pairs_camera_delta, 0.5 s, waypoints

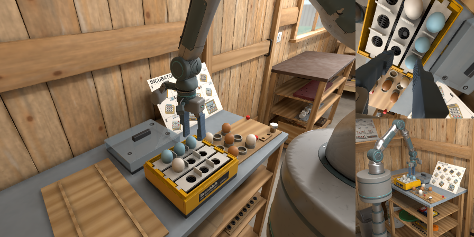R 37 54 771, 5 88 48, -81 -25 54, 49. Base. Camera 1420, -5 -87 -49

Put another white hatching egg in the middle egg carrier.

position x=+69 y=-43 z=+117 rotation rx=+0.5 ry=+0.7 rz=-0.2 | base forward=+0 left=+0 turn_left=+0.0
